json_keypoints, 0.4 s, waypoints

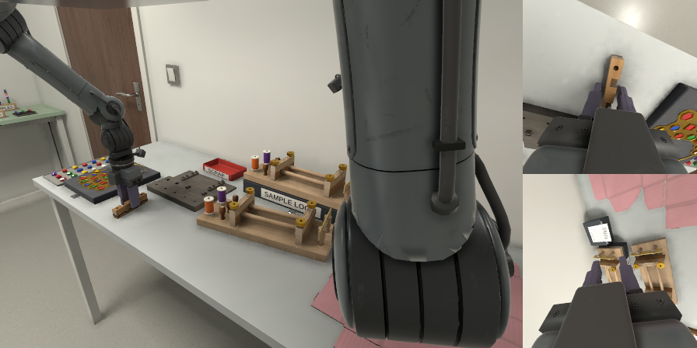R 449 -190 298, 53 0 -85, -85 7 -53, 35. L 247 474 29, 0 0 -100, -18 98 0, 32. Base. Camera -168 -340 503, 73 53 -42, 59 -81 1
{"right": {"points": [385.7, -190.1, 399.5, 472.3, -192.2, 312.1, 426.1, -188.5, 283.2]}, "left": {"points": [247.9, 473.9, 148.7, 242.9, 499.4, 28.7, 252.0, 448.7, 28.6]}, "base": [0.0, 0.0, 0.000]}

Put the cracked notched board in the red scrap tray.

{"right": {"points": [385.7, -190.2, 399.4, 472.3, -192.3, 312.0, 426.1, -188.5, 283.1]}, "left": {"points": [247.9, 473.5, 142.3, 245.8, 483.6, 22.4, 249.4, 463.9, 22.3]}, "base": [0.0, 0.1, 0.000]}
